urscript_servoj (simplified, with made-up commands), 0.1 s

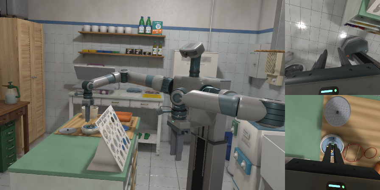R joints 102 68 -112 90 -86 79 52, 583 -540 105, 0 0 -100, -52 -86 0, 10. L joints 108 75 -100 129 -82 93 -136, 437 393 201, 0 0 -100, -17 -99 0, 44. Torso joints 734. Base. Camera 1033 1199 640, -45 -87 -18, -89 45 5
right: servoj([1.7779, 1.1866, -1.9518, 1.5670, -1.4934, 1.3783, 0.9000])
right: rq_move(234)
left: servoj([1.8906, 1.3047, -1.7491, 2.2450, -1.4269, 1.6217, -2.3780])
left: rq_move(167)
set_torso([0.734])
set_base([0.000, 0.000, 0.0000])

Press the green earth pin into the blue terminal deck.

right: servoj([1.7712, 1.1858, -1.9535, 1.5652, -1.4950, 1.3712, 0.9036])
right: rq_move(254)
